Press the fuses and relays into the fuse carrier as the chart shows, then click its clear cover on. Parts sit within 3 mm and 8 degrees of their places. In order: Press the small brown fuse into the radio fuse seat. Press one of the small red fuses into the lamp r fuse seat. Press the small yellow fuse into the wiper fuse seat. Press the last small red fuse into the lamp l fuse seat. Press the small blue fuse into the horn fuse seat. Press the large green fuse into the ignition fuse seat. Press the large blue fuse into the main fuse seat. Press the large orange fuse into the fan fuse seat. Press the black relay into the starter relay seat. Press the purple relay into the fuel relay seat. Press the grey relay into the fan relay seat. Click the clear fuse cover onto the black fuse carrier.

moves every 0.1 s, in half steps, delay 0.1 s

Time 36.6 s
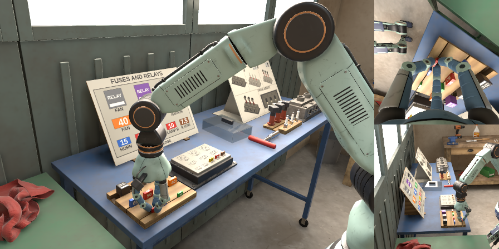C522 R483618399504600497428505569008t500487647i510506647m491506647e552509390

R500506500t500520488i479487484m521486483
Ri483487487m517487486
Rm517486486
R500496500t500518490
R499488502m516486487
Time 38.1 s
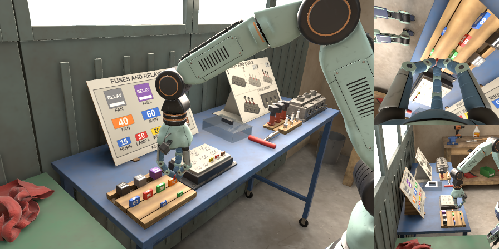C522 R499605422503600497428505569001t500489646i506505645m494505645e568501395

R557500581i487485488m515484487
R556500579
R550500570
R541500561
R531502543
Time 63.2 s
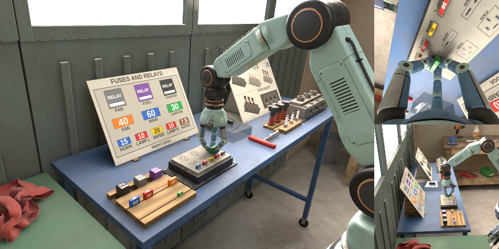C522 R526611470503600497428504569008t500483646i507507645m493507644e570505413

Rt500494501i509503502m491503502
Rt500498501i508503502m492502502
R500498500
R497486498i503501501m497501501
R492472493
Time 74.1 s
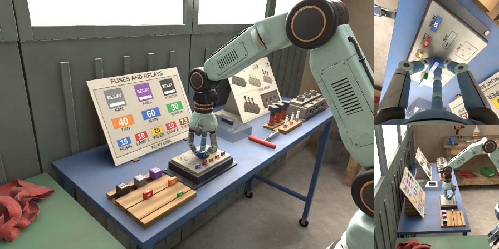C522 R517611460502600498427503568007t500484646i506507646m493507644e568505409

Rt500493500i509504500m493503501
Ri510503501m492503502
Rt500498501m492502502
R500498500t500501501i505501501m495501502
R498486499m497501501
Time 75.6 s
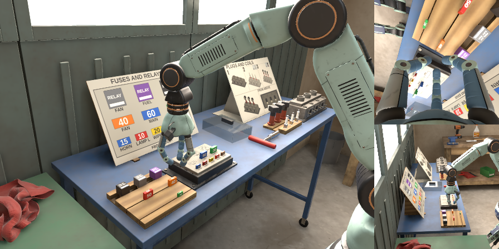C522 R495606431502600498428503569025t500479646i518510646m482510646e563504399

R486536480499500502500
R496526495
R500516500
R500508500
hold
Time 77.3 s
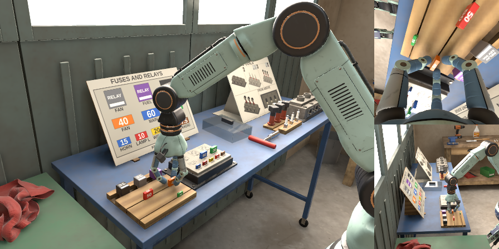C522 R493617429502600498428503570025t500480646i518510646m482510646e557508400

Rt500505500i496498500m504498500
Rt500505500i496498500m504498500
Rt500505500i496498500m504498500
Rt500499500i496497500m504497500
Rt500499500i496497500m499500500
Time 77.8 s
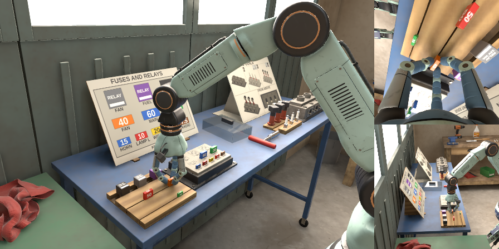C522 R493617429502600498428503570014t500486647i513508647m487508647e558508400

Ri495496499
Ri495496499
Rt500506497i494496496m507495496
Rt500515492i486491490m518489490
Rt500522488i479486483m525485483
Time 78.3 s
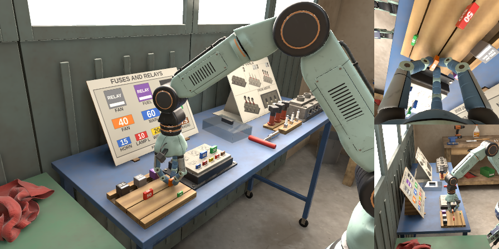C522 R493617429502600498428503570009t500485647i508506646m489507646e558508400

Rt500522487i479485482m522486483
R500494500t500521488m519486485
R500488500m520486484
R500476500
R502466504
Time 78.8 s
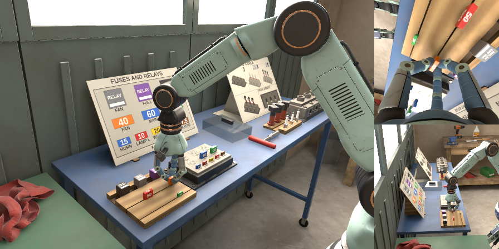C522 R493615429502600498428503570004t500486646i505506644m494506644e559507400

R509452512
R517446526
R533456547
R547472566
R548488569
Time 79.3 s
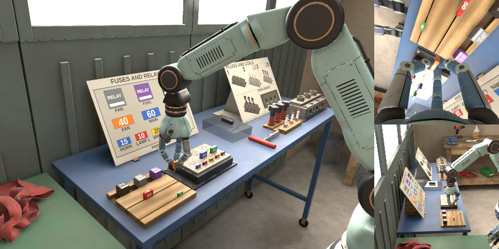C522 R498603437502600498428502570004t500486646i505506644m494506644e566503401

R541496561
R532500544
R521502531
R513504517
R505506507
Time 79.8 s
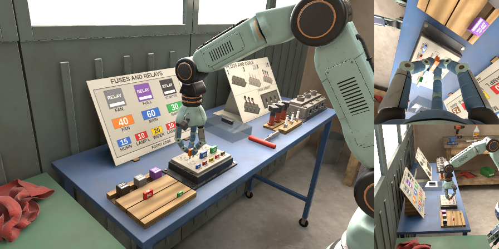C522 R507603450502600498428503570004t500486646i505506644m494506644e568503404

hold
hold
hold
hold
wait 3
R499510497498498499500
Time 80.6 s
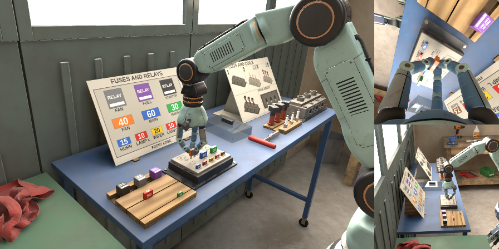C522 R508603450502600499428503570004t500486646i505506644m494506644e568503404

R498518496497498498500
R498518499
R500514500
R500512500
R500510500
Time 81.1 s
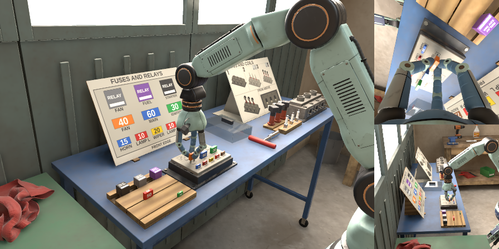C522 R507607450503600497428504569004t500486646i505506644m494506644e566505405

R500510500
R500508500
hold
R500506500m519486485
hold
hold
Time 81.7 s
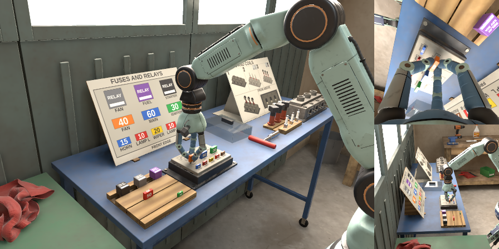C522 R507608450503600497428504569003t500486646i505506644m495506644e566505405

hold
R500512500t500526484i474482476m525483478
R500520500t500527483i473481474m527482476
R500526500t500527482i472481473m527482475
R501530498
R501536498
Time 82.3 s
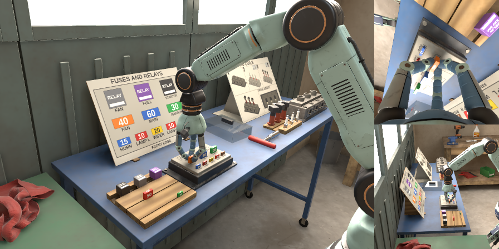C522 R507611450503600497428504569003t500487645i505506644m495506643e565506406

R500534500
R500534500
R500532500
Rt500526484
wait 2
R500512500
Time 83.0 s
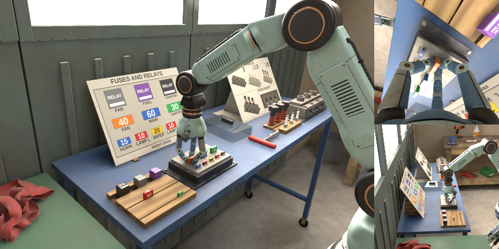C522 R507612450503600498428504569003t500488644i505506644m495507643e564506406

R500500500t500520489i478484482m521485483
R500498500t500507497i492494495m508494495
Rt500499500i501500500m499500500
R500500500t500497500i502502500m498502500
Rt500496499i504502499m496502499
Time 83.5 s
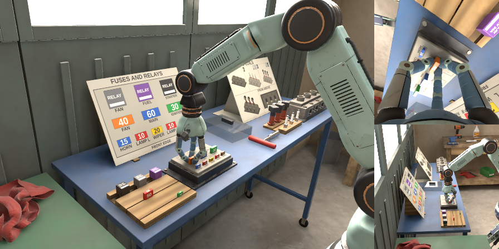C522 R507611450503600497428504569008t500485646i507508645m493508644e565506406

Rt500493500i508503500m492503501
Rt500493501i509502501m491502502
Rt500497501i508502502
R500498500t500500501m495501502
R497486498i504501501
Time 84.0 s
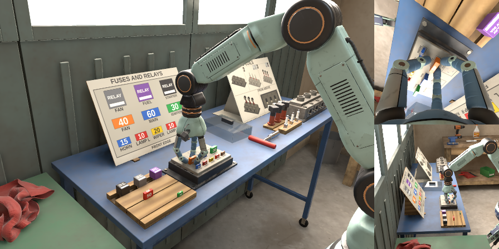C522 R508611450503600497428504569023t500479646i516510646m484510646e565506406

R490476494t500494501i508504501m492504501
R469480478t500492500i508504500m492504500
R446490462t500493500
R425498450502500501500
R416500442m498501500
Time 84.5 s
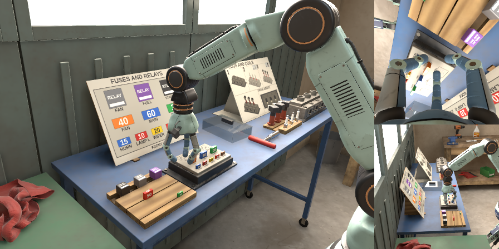C522 R497608442503600498428504569040t500471647i524514646m476514646e561507404

R411500437502500504500
R410500436
R409502438501500503500
R410504439502500504500
R421504445
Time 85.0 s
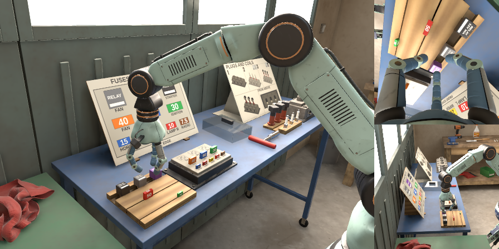C522 R472608426501600500428501569042t500471647i525515646m475515646e548515399

R433506452
R449510464501500503500
R466512476
R480512486
R491510495
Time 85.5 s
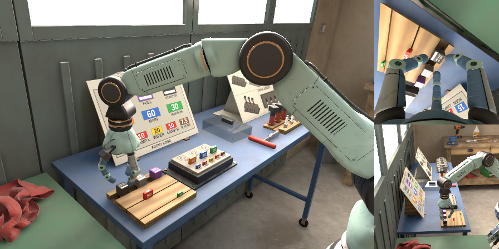C522 R460610417500600500428500569042t500471647i525515646m475515646e540523396

R498506499
hold
hold
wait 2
R500512500
R500522500t500505500i497498500m504498500
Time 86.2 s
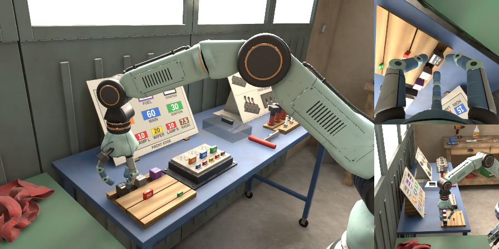C522 R459611417500600500428500569042t500471647i525515646m475515646e539523396

R500522500498502499500
R500516500t500505500m504498500
R500508500t500505500i497498500m504497500
R500504500t500505500i497498500m504497500
R500502500t500502500
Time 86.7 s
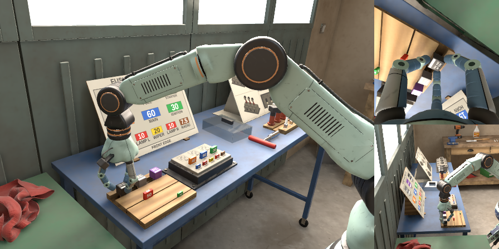C522 R459615417500600499428501570032t500478647i522513646m479512647e538525397

R500504500t500503499i496498499m504498498
R500504500t500508496i489494495m512494494
R500506500t500514493i482490491m518490490
R500506500i482490490m518490490
Ri482491491m518491491
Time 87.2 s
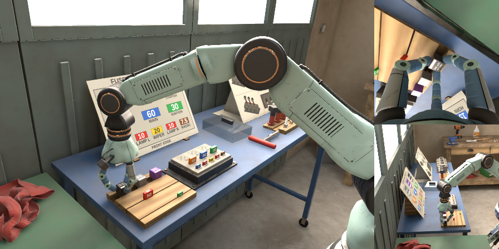C522 R459616417500600499428500570026t500481645i520511645m481510645e538525397

R500496500
R500488500
R499474502
R502462504
R514456515
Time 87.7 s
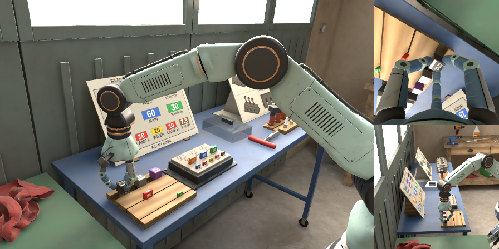C522 R459612417500600500428500570026t500481645i520511645m481510645e540523397

R530454529
R550458550
R564468565
R572482571
R574492572
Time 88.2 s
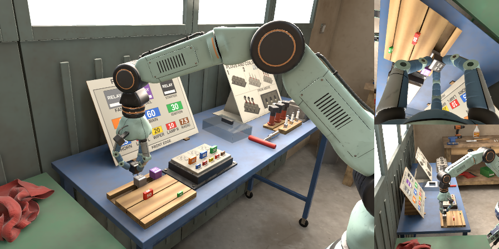C522 R471602429500600499428500570026t500481645i520511645m481510645e550514401

R575496573m518493491
R575498573
R574500572
R574500572
R574500572
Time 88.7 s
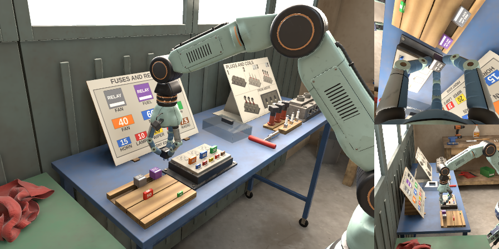C522 R492601448500600499428500570026t500481645i520511645m481511645e561508406

R574500572
R574500572
R570500570i481492491
R564500562
R554500554
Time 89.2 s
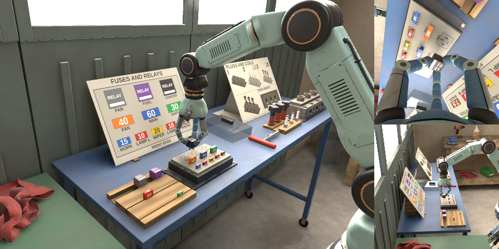C522 R512602468500600500428500570026t500481645i520511645m481511645e568506411

R539500541
R528502528500500500500
R515504513
R506506506
hold
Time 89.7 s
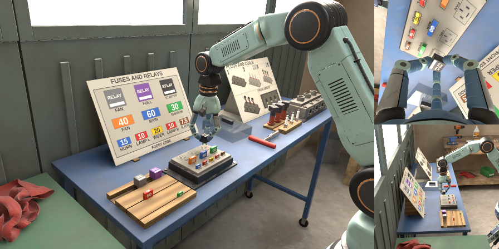C522 R520602476500600499428500570026t500481645i520511645m481511645e570506414

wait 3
Rt500511495i481493491m519493491
hold
hold
R500508500502502501500
R500516500503502502500
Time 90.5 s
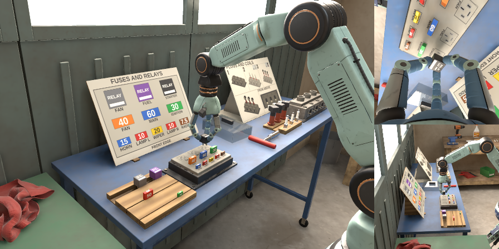C522 R520603476500600500429500570026t500481645i520512645m481511646e570506414

R500516500
R500512500
R499512502
R500512500
R500510500
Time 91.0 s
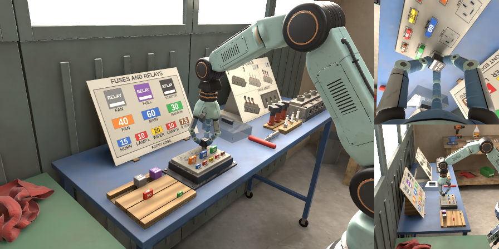C522 R520607476499600501429498570026t500481645i520512645m481511646e569507415

R500508500
R500508500t500510496m520494491
hold
hold
Ri480492490
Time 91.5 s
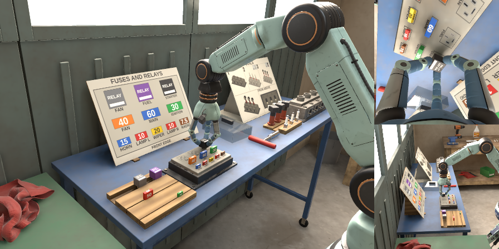C522 R520608476499600501429498570026t500482645i520512645m482512646e569507415

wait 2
R501512498t500518491i470486482m529487482
R501520498t500527483i461480469m539481469
R501526498t500527483i460480468m540480468
R501532498i460480467
R501534498
R501536498t500527482i463478470m537477469
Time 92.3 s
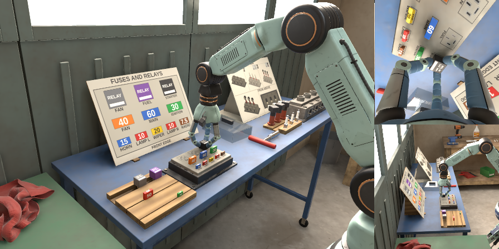C522 R520610476498600502429497570024t500484644i519512644m482512645e568508415

R500536500499500497500i463479471
hold
Rt500522487i463483473m537481472
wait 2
R499512502
R500500500t500517490i471486481m529485480
